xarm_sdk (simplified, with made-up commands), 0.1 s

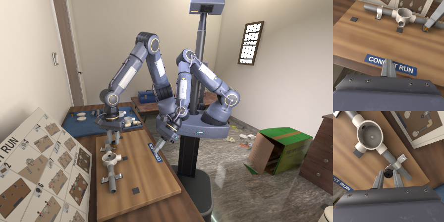R 434 -359 60, 1 0 -100, 1 -100 0, 26. L 414 -149 36, 50 -46 -73, -67 -74 1, 0. Base. Camera 1002 16 478, -91 -19 -36, -22 98 4
right.set_servo_cartesian([434.3, -358.7, 60.1, -179.8, -0.4, 0.8])
right.set_gripper_position(200)
left.set_servo_cartesian([414.4, -149.4, 35.5, 179.3, -42.9, -41.7])
left.set_gripper_position(0)
base.move(0.0, 0.0, 0.0)

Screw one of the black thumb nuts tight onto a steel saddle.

right.set_servo_cartesian([434.6, -358.6, 59.2, -180.1, 0.0, -0.3])
right.set_gripper_position(316)
left.set_servo_cartesian([409.2, -142.7, 18.3, 179.8, -39.9, -42.0])
left.set_gripper_position(3)
